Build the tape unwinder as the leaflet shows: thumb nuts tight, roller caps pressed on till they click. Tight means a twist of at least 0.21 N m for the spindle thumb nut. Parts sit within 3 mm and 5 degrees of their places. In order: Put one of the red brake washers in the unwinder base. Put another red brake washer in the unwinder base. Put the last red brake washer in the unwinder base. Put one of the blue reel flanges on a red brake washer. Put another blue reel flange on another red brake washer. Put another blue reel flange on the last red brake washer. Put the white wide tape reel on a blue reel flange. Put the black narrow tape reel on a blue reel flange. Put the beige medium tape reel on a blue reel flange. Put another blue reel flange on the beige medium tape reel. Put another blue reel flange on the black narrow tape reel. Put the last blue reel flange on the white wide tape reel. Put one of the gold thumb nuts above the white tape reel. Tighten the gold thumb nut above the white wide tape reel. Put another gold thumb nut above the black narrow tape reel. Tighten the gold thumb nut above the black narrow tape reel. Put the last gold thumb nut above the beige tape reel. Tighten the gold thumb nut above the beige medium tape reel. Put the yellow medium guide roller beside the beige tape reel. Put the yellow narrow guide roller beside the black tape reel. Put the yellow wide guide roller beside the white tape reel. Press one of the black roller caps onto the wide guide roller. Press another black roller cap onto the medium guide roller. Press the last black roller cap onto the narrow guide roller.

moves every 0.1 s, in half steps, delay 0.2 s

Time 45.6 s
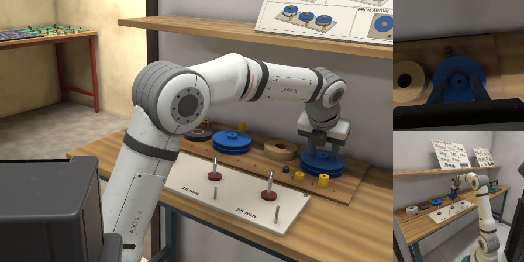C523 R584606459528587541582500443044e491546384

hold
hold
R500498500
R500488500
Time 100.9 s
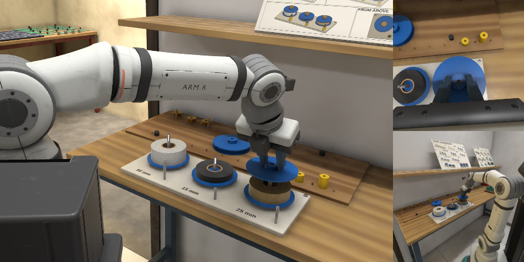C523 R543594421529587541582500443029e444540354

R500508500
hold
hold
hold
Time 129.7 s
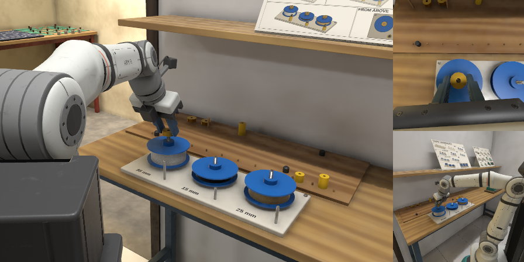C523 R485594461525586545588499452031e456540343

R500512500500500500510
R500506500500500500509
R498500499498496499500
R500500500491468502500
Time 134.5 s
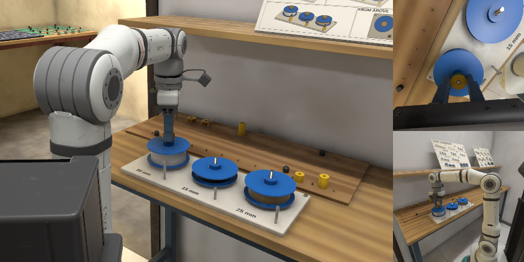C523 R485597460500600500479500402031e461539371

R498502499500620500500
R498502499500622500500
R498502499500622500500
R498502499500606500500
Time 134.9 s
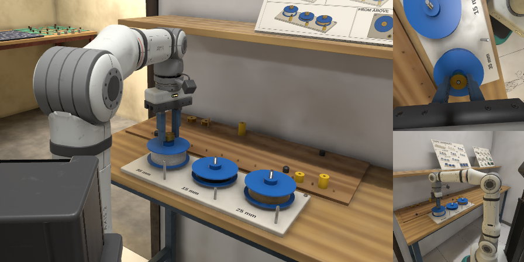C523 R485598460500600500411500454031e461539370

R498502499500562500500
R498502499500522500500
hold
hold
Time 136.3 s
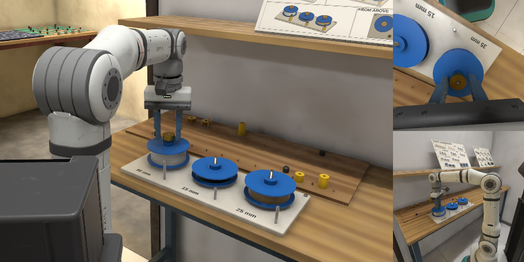C523 R484598460500600500400500493039e461539370

R500498500500378500500
R500500500500378500500
R500500500500378500500
R500500500500378500500
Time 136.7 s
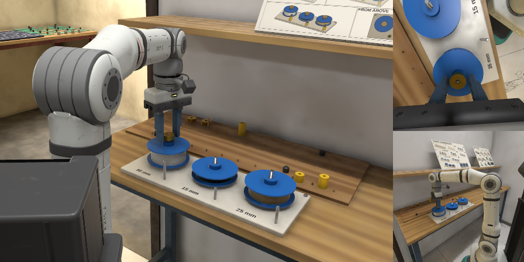C523 R484597460500600500440500420039e461539370

R500500500500378500500
R500500500500378500500
R500500500500376500500
R500500500500376500500
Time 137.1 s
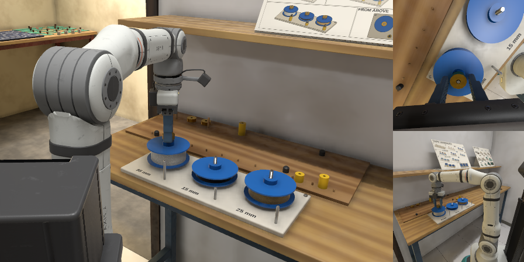C523 R484598460500600500524500403039e461539370

R500500500500378500500
R500500500500378500500
R500500500500378500500
R500500500500378500500
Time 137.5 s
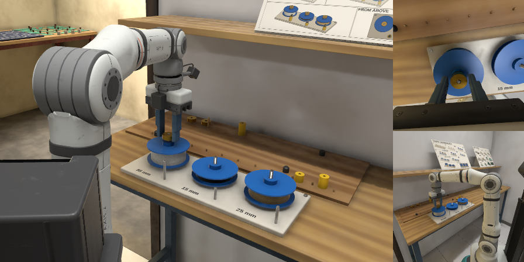C523 R484598460500600501591500459039e461539370

R500500500501378498500
R500500500501378498500
R500498500500378500500
R500498500500378500500
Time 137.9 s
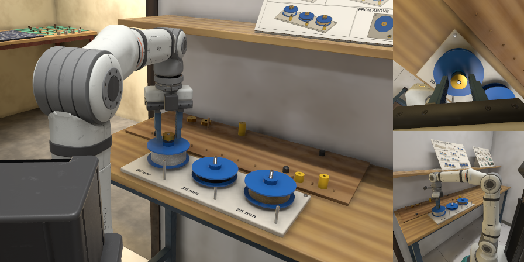C523 R484598460500600501589500545039e461539370

R500500500500378500500
R500500500500378500500
R500500500500382500500
R500500500500394500500
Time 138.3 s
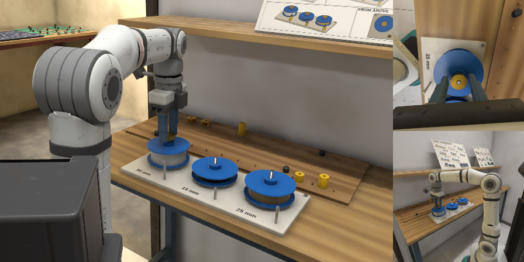C523 R484597460500600500521500598039e461539371

R500500500501416498480
R500500500500454500500
hold
hold
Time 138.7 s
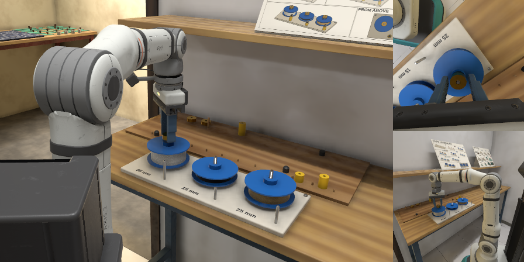C523 R484598460500600500454500589039e461539371

hold
hold
R502500501500514500500
R502500501500558500500
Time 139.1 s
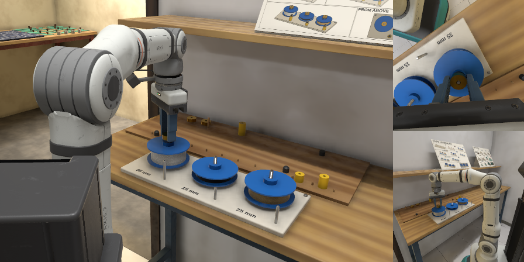C523 R484597460500600500452500588031e461539371

R502500501501598498500
R502500501501618498500
R502500501500620500500
R500500500500620500500
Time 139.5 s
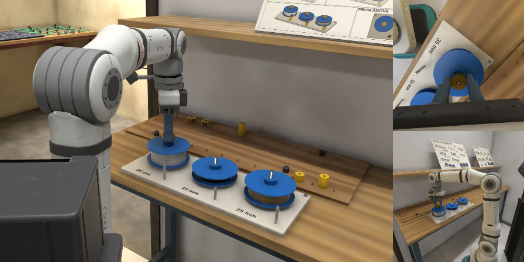C523 R484598460500600500509500600031e461539370

R500500500500620500500
R501500498500620500500
R501500498500620500500
R501500498500620500500
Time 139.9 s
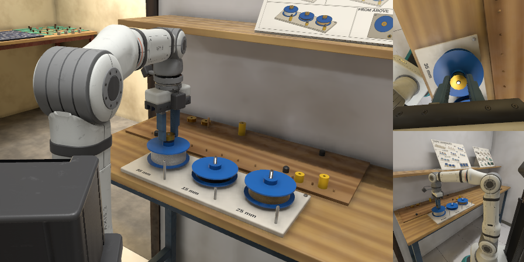C523 R484598460500600501582500557031e461539370

R499500498500620500500
R499500498500620500500
R499500498500620500500
R499500498499618502500
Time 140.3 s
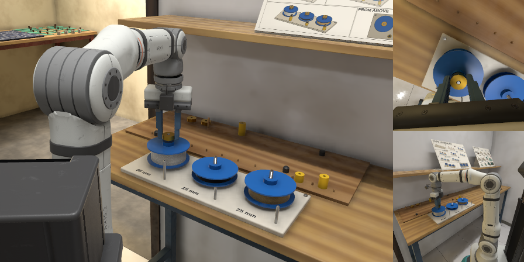C523 R485598460501600501596500473030e461539370

R498500499499618502500
R498500499499620502500
R498500499500620500500
R498500499500620500500
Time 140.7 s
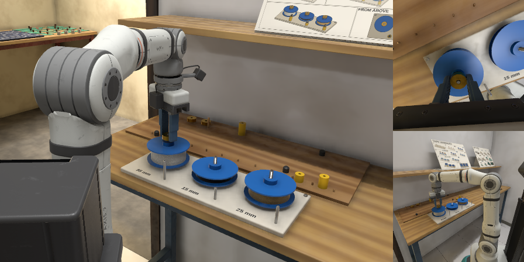C523 R485598460500600500542500409029e461539370

R498500499500620500500
R498500499500620500500
R498500499500620500500
R498500499500620500500
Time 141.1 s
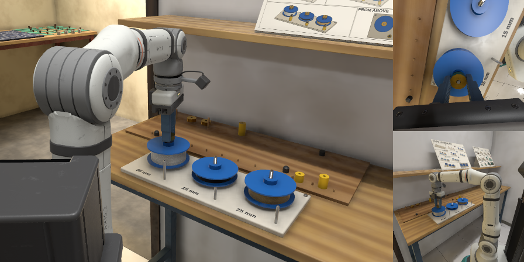C523 R485598460500600500457500410029e461539370

R498500499500618500500
R498500499500618500500
R498500499500606500500
R498500499500562500500
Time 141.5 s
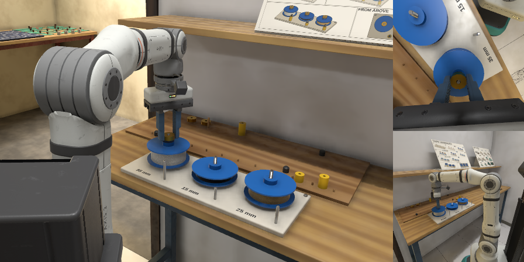C523 R485598460500600500403500475029e461539371

hold
R498500499500502500500
hold
R498500499500500500510
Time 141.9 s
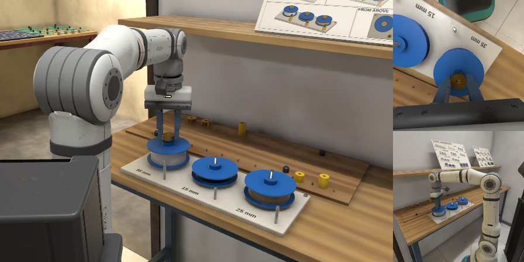C523 R485598460500600500400500502029e461539371

hold
hold
hold
R500500500500484500500
R500500500500440500500
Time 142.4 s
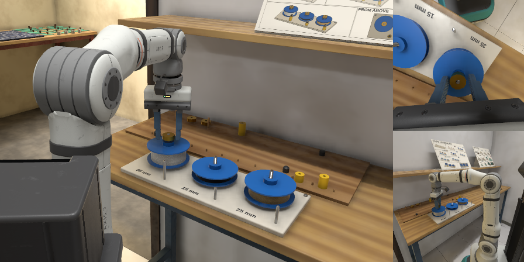C523 R484598460500600500400500502039e461539370

R500500500500400500500
R502500501500382500500
R502498501500378500500
R500498500500378500500
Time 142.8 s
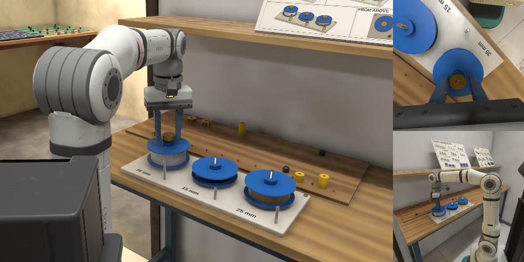C523 R484598460500600500411500454039e461539370

R498500499500378500500
R500500500500378500500
R500500500500378500500
R500500500500378500500
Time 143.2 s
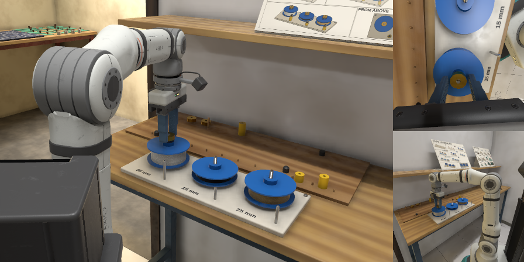C523 R484598460500600500480501402039e461539370

R500500500500376500500
R500500500500376500500
R500500500498378499500
R500500500498378499500
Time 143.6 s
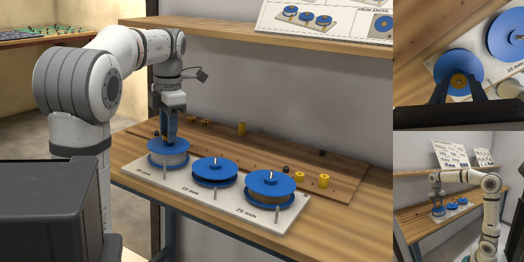C523 R484598460500600501564501424039e461539370

R500500500500378500500
R501498498500378500500
R500498500500378500500
R500500500500378500500
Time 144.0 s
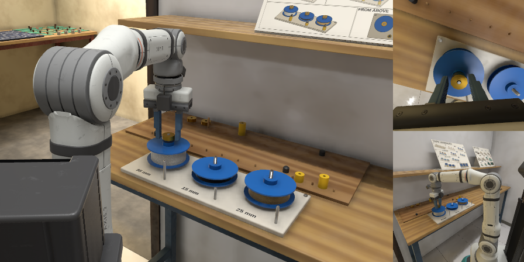C523 R484598460500600500600500502039e461539370

R500500500500378500500
R500500500500378500500
R500500500500378500500
R500500500500378500500
